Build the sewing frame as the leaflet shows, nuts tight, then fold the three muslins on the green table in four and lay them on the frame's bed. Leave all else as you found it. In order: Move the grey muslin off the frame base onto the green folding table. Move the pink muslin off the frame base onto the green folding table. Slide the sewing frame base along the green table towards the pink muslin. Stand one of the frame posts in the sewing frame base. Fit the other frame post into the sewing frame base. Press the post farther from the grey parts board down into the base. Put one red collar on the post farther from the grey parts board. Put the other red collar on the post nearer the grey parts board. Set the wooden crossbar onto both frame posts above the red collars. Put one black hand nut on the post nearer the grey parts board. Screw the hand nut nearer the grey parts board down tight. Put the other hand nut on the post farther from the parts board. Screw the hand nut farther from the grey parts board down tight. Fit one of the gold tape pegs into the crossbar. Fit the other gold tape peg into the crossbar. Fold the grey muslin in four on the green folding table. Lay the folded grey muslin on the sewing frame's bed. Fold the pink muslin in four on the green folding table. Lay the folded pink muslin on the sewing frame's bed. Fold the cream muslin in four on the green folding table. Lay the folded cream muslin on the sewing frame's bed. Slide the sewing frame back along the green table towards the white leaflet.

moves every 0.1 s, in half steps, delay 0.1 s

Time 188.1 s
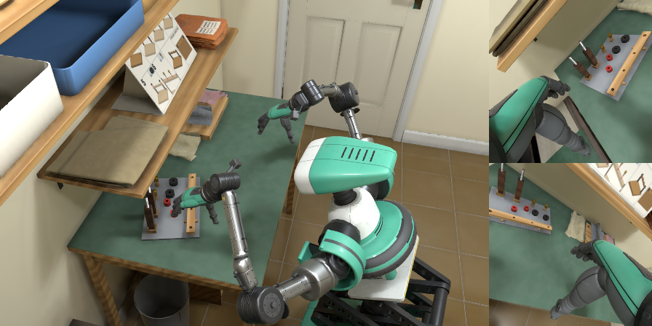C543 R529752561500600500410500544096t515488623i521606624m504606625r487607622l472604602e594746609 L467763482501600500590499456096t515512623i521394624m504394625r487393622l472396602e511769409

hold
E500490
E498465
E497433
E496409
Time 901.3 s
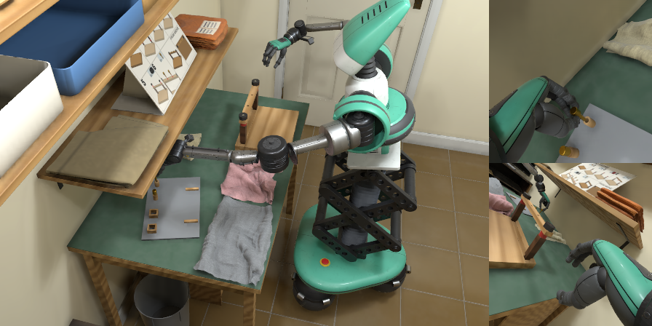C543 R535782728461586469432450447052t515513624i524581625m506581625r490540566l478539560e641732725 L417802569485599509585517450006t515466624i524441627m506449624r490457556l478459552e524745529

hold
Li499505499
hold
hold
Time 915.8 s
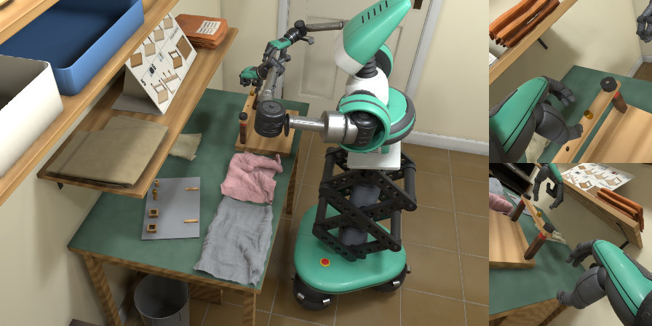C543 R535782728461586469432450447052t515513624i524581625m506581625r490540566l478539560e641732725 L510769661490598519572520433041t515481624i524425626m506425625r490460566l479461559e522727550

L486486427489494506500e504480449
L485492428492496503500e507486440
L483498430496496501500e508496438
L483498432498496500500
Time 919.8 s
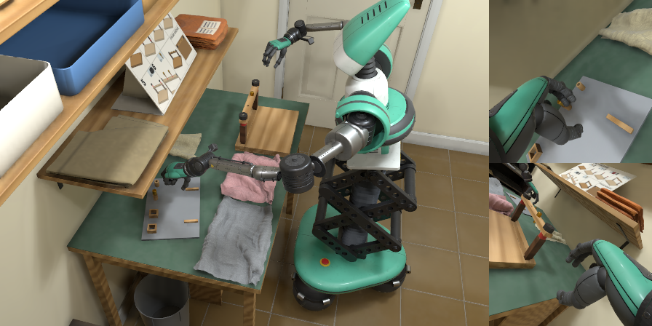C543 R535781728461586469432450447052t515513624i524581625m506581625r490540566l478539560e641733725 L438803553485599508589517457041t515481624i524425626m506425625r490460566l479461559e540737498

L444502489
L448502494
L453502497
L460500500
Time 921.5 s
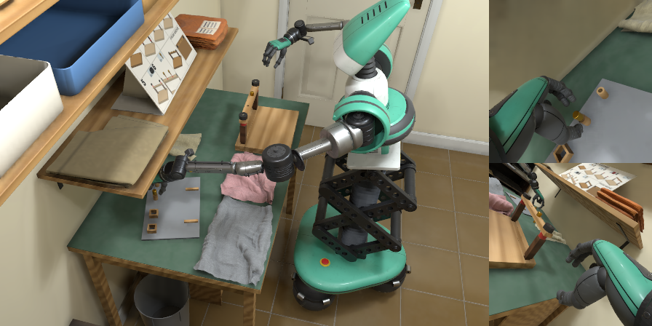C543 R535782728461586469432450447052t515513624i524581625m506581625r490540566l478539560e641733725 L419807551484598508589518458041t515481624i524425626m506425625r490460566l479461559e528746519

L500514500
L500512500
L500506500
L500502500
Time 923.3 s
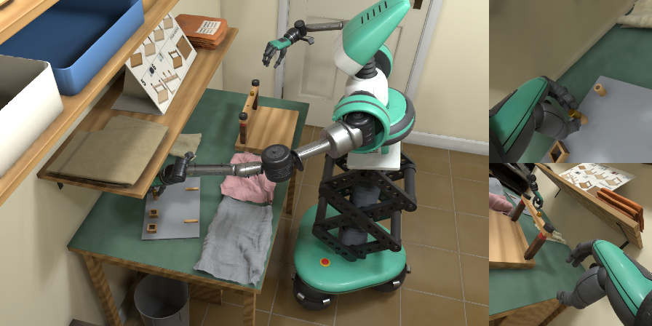C543 R535782728461586469432450447052t515513624i524581625m506581625r490540566l478539560e641733725 L418810551484598508589518458014t515470624i524442626m506439625r490460566l479461559e528748521

Lt500501500i499502499m500505500
Lt500501500i499501499m500505500
Lm500505500
Lt501493498i500505499m500500499
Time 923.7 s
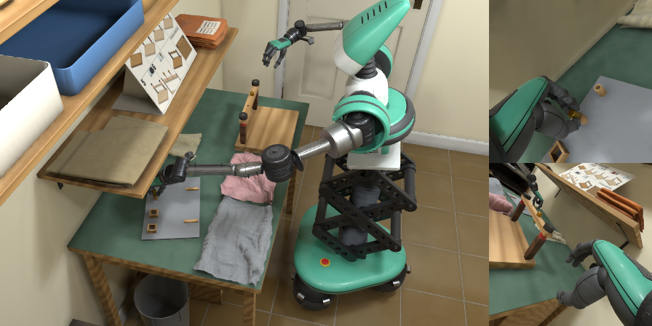C543 R535782728461586469432450447052t515513624i524581625m506581625r490540566l478539560e641733725 L418810551484598508589518458011t515471625i524445626m506445626r490460566l479461559e528748521

Lt501489498i499507499m500500499r500500497l500500498
Lt501491498i499506499
Lm500502498r500500497l500500497
Lr500500497
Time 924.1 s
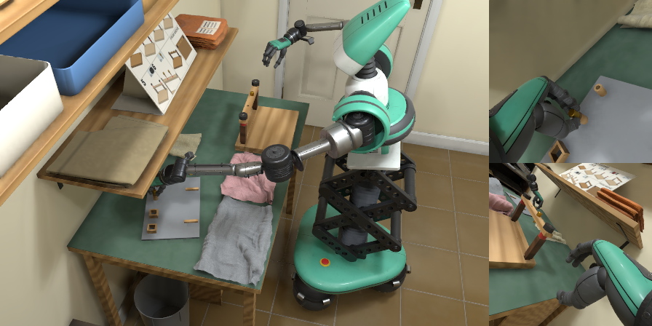C543 R535782728461586469432450447052t515513624i524581625m506581625r490540566l478539560e641733725 L418810551484598508589518458008t515469624i524446627m507445626r490460564l479461558e528748521

Ll501499498
Lt501492498i498507497m499502499r500500497l501499498
Lr500499498l500499498
Lr500499498l500500498
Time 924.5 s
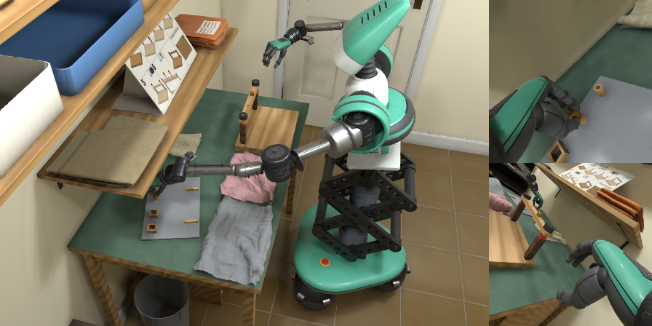C543 R535782728461586469432450447052t515513624i524581625m506581625r490540566l478539560e641733725 L418810551484598508589518458008t514469624i524446626m506445625r490460560l479460555e528748521

hold
hold
Lt503492498i499504499r500499499l501501500
hold
hold
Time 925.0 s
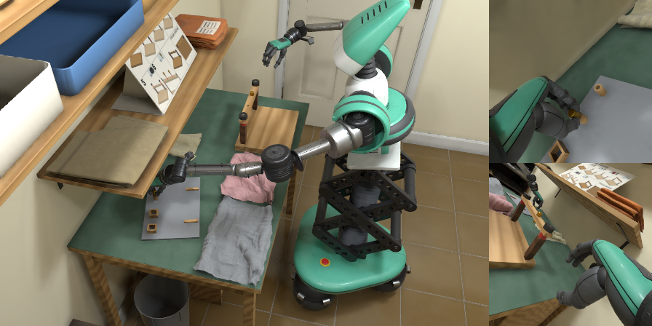C543 R535782728461586469432450447052t515513624i524581625m506581625r490540566l478539560e641733725 L418810551484598508589518458008t514469624i524446626m506445625r490459559l479460553e528748521

Li498506498l501501500
Lt501493499m500502500
hold
hold
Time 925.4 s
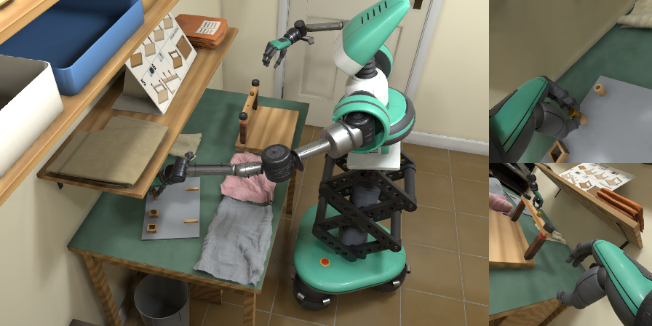C543 R535782728461586469432450447052t515513624i524581625m506581625r490540566l478539560e641733725 L418810551484598508589518458008t515468624i524445627m506445625r490458558l479461554e528748521

hold
hold
L500494500
L500488500
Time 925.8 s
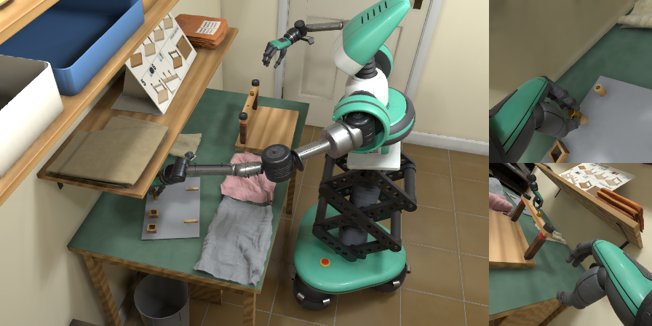C543 R535782728461586469432450447052t515513624i524581625m506581625r490540566l478539560e641733725 L418810551484598508589518458008t514468625i524445627m506445625r490458558l480461553e528748521

L500480500
L500476500
L502476500
L502478500
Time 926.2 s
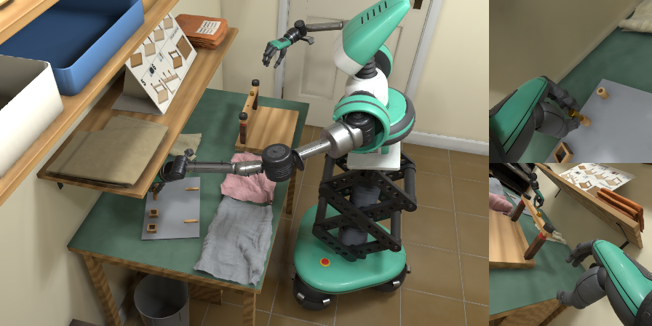C543 R535782728461586469432450447052t515513624i524581625m506581625r490540566l478539560e641733725 L418806552484598508589518458008t514468625i524445626m506445625r490458558l480461553e528746519

L500480498
L500482500
L500490500
hold
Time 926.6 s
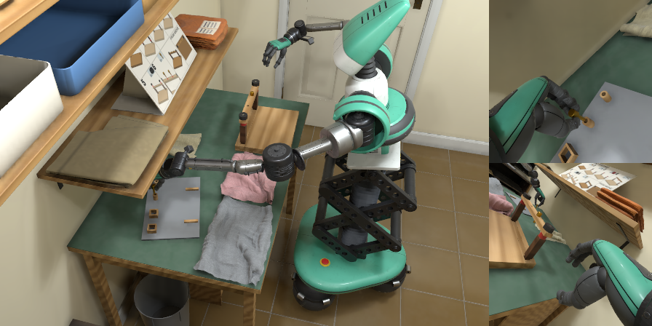C543 R535782728461586469432450447052t515513624i524581625m506581625r490540566l478539560e641733725 L418802551484598508589518458008t514468625i524445626m506445625r490458558l480461553e528744518

hold
L506498501e503488491
L515498504
L523496506
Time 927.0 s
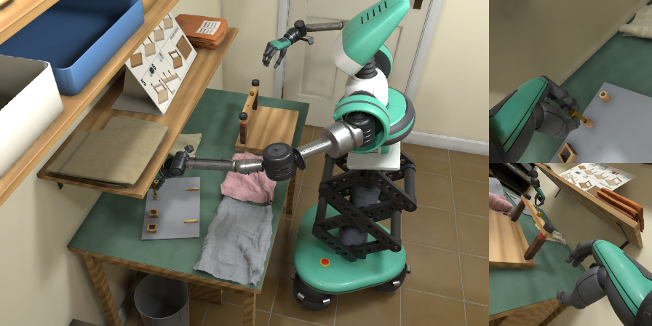C543 R535782728461586469432450447052t515513624i524581625m506581625r490540566l478539560e641733725 L419802552484598508589518458008t514468625i524445626m506445625r490458558l480461553e528744518

L530496511
L536496512
L543498515
L552498520500502498500
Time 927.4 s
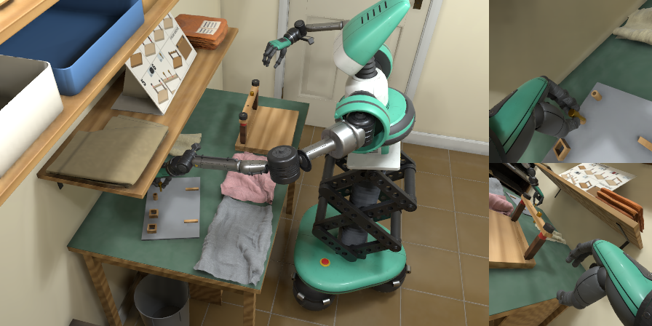C543 R535782728461586469432450447052t515513624i524581625m506581625r490540566l478539560e641733725 L425802554484598508589518458008t514468625i524445626m506445625r490458558l480461553e531740511

L556498523
L561498527502504500500
L563498528502504500500
L563498528500504500500
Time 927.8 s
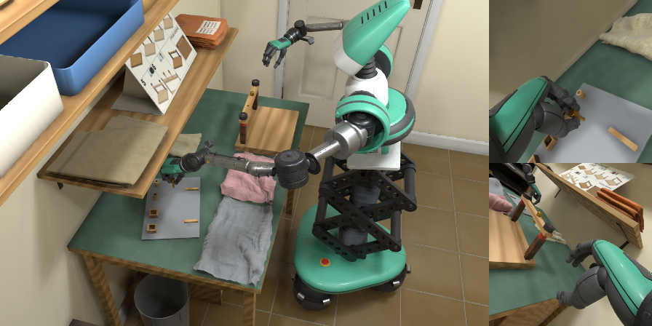C543 R535782728461586469432450447052t515513624i524581625m506581625r490540566l478539560e641733725 L437801559484598508588518456008t514468625i524445626m506445625r490458558l480461553e536737503

L562498531500504498500
L560498531500504498500
L558498533500504500500e516492483
L556498534500504500500
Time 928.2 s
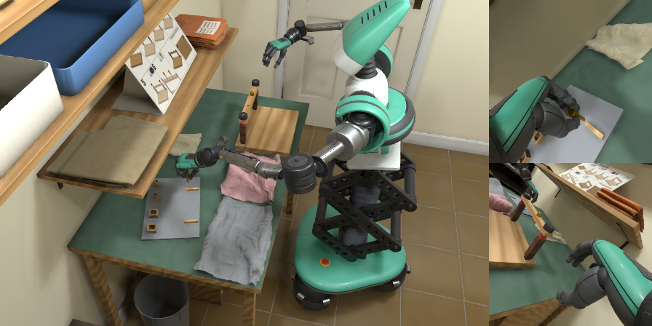C543 R535782728461586469432450447052t515513624i524581625m506581625r490540566l478539560e641733725 L450801565484598508587518454008t514468625i524445626m506445625r490458558l480461553e541737497

L554496534502504500500
L552494534502506498500
L552490534500506498500
L550484537500506498500
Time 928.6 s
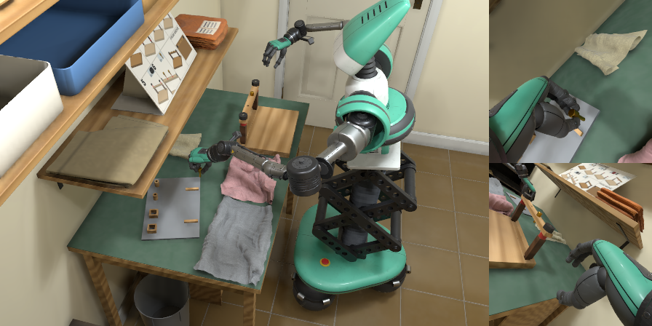C543 R535782728461586469432450447052t515513624i524581625m506581625r490540566l478539560e641733725 L461800572485598509585518451008t514468625i524445626m506445625r490458558l480461553e544736494

L550476535500504500500
L548470537500504500500
L548466537500506500500
L546462537500506500500
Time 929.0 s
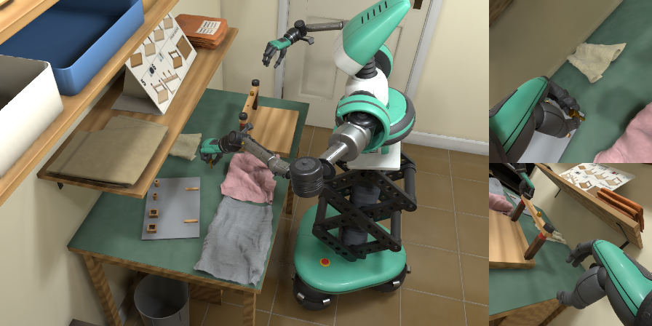C543 R535782728461586469432450447052t515513624i524581625m506581625r490540566l478539560e641733725 L471795579485598509584518449008t514468625i524445626m506445625r490458558l480461553e546735492

L544458538500506500500
L541458540
L539460542500504498500e488482512
L537462543500506498500
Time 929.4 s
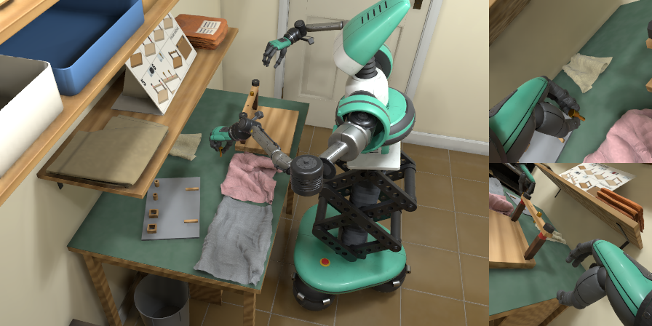C543 R535782728461586469432450447052t515513624i524581625m506581625r490540566l478539560e641733725 L480787587485598510582518446008t514468625i524445626m506445625r490458558l480461553e546734492

L535462545500506500500
L532462546500506500500
L530460546500506500500
L528458546502506500500
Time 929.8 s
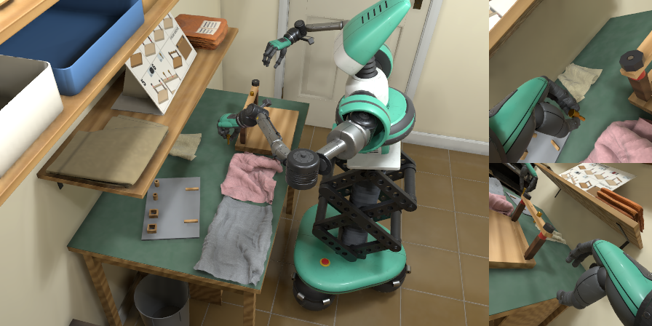C543 R535782728461586469432450447052t515513624i524581625m506581625r490540566l478539560e641732725 L487779597486598510580518442008t514468625i524445626m506445625r490458558l480461553e543731495

L528456548502506500500
L526454549500506500500e476476530
L526456551500506500500e475470536
L524462551500506500500
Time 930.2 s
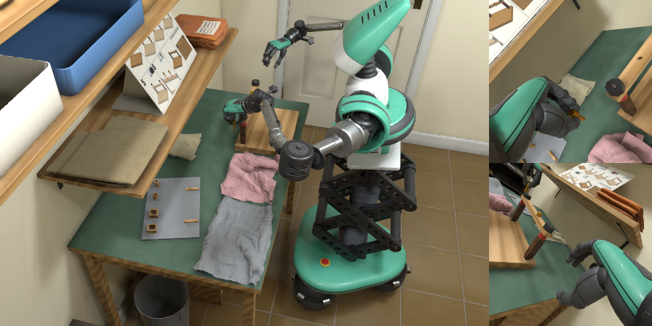C543 R535782728461586469432450447052t515513624i524581625m506581625r490540566l478539560e641733725 L493770606486598511577518439008t514468625i524445626m506445625r490458558l480461553e538727501

L522466551
L523474553500504500500
L521480555500506500500
L519490558500508500500
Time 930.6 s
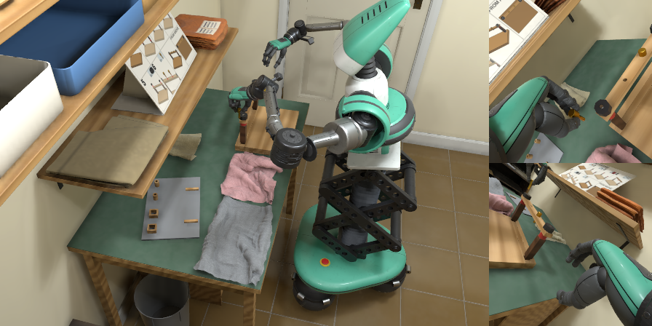C543 R535782728461586469432450447052t515513624i524581625m506581625r490540566l478539560e641733725 L498764618487598512575518437008t514468625i524445626m506445625r490458558l480461553e533723509

L518496560500508500500
L518502564500506500500e477488556
L518504564500506500500
L518504562500508500500
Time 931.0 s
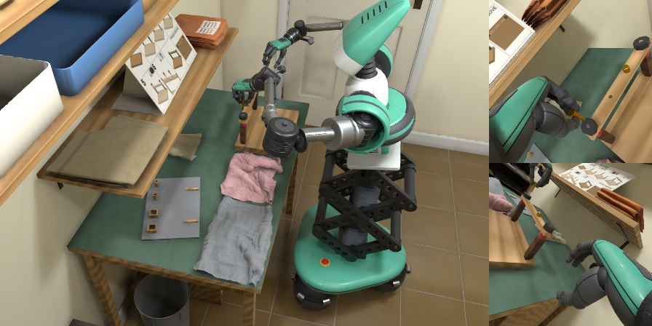C543 R535782728461587469432450447052t515513624i524581625m506581625r490540566l478539560e641733725 L502763630487599512572517433008t514468625i524445626m506445625r490458558l480461553e528721520

L517506558502506500500
L514510550
L512516541
L511518533
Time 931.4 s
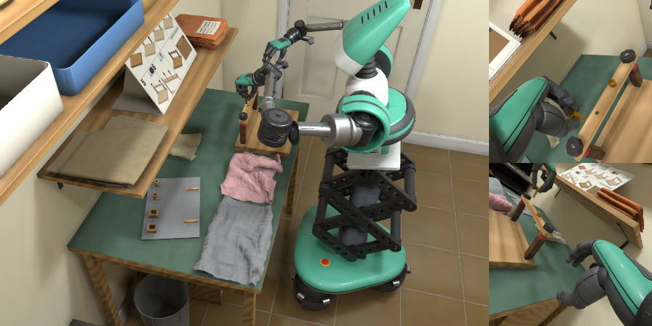C543 R535782728461587469432450447052t515513624i524581625m506581625r490540566l478539560e641733725 L505765642488598513570517431008t514468625i524445626m506445625r490458558l480461553e524720531

L508520527
L507518521e497498521
L504512514e498498514
L503504508
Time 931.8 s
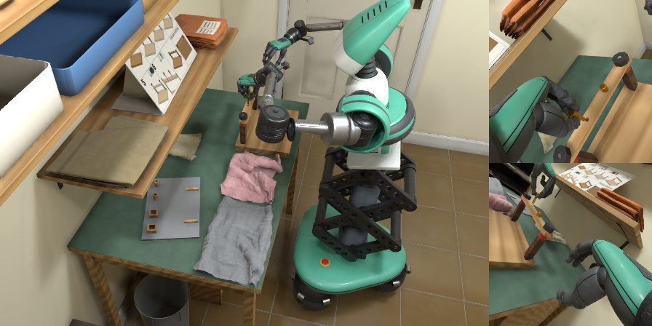C543 R535781728461586469432450447052t515513624i524581625m506581625r490540566l478539560e641732725 L507769647488598513570517431008t514468625i524445626m506445625r490458558l480461553e523722537

hold
L500498500
hold
hold
L500500500
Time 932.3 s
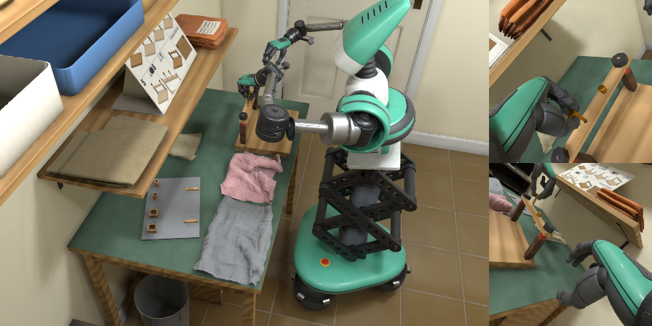C543 R535782728461586469432450447052t515513624i524581625m506581625r490540566l478539560e641733725 L507770648488598513570518431008t514468625i524445626m506445625r490458558l480461553e523722538

L498502500498502498500
L496504499497502496500
L496504499499500494500
L496504499499498494500
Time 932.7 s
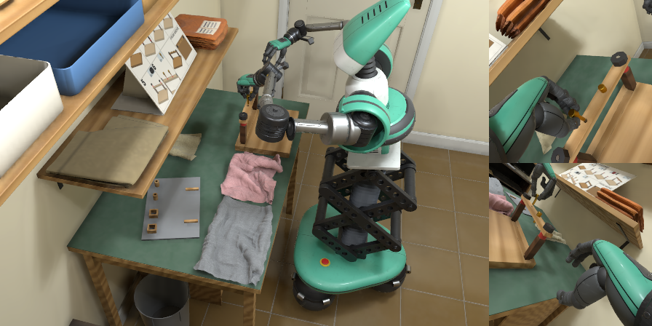C543 R535782728461586469432450447052t515513624i524581625m506581625r490540566l478539560e641733725 L506770648490599512570516430008t514468625i524445626m506445625r490458558l480461553e523722538

L496502501499500494500
L498502500497500496500
L500502500497500496500
hold
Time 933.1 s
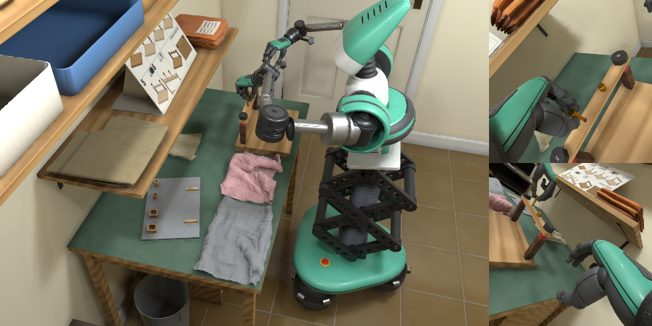C543 R535782728461586469432450447052t515513624i524581625m506581625r490540566l478539560e641733725 L506771648493599511570512430008t514468625i524445626m506445625r490458558l480461553e523722538

hold
L500500500
L500502500
L502504500
L502504500
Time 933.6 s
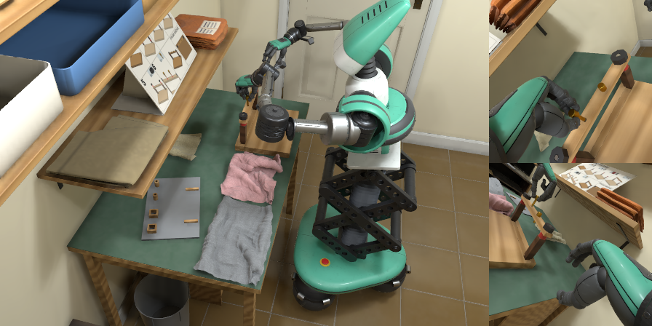C543 R535782728461586469432450447052t515513624i524581625m506581625r490540566l478539560e641733725 L506772648494599510570511430008t514468625i524445626m506445625r490458558l480461553e523722539

L500504500
L500506500
hold
L500504498
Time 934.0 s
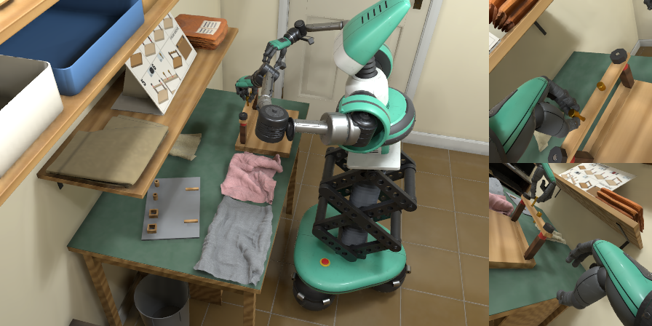C543 R535782728461586469432450447052t515513624i524581625m506581625r490540566l478539560e641733725 L506773648494599510571511430008t514468625i524445626m506445625r490458558l480461553e523723539

L500502498
hold
hold
L500502500
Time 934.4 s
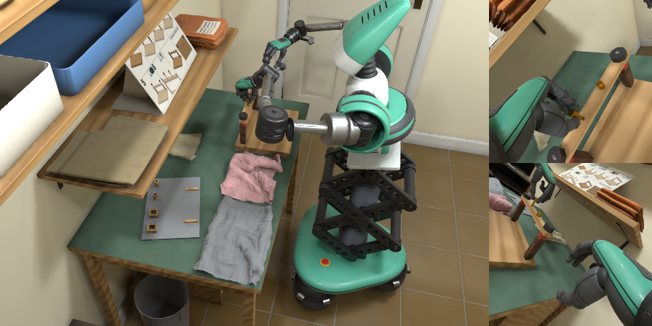C543 R535782728461586469432450447052t515513624i524581625m506581625r490540566l478539560e641733725 L506773648494599510570512430008t514468625i524445626m506445625r490458558l480461553e522723539

L500506500
L502508500
L502510500
L500510500
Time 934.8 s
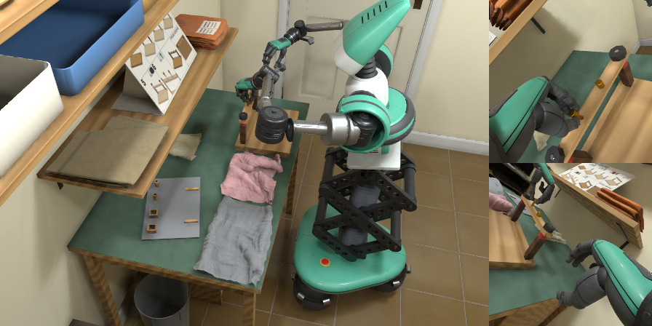C543 R535782728461586469432450447052t515513624i524581625m506581625r490540566l478539560e641733725 L506775648494599510570511430008t514468625i524445626m506445625r490458558l480461553e522724539

L500510500
L500508500
L502508500
hold
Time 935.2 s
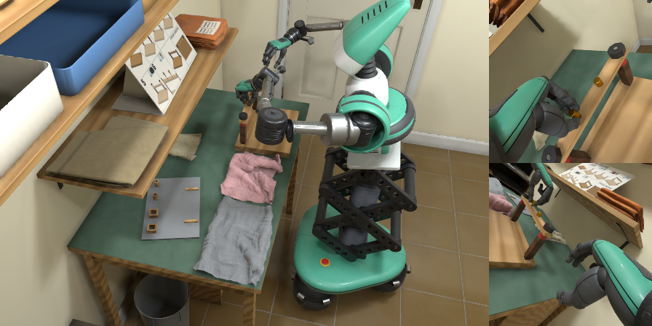C543 R535782728461586469432450447052t515513624i524581625m506581625r490540566l478539560e641733725 L506777648494599510571512430008t514468625i524445626m506445625r490458558l480461553e522725539

hold
hold
Lt501496499i499503499m500501500
Lt501500500i500501500m500501500
Lt500501500i500499500m500499500
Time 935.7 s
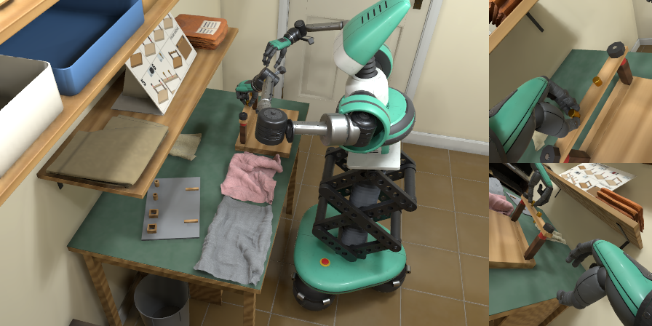C543 R535782728461586469432450447052t515513624i524581625m506581625r490540566l478539560e641733725 L506777648494599510570512430008t514468625i524445627m506445625r490458558l480461553e522725539

Lt500502500i500498500m500498500
Lt500502500i499497500m500497500
Lt500503500i500497500m500496500
Lt500507500i499489499m500491500r500500502l500500502
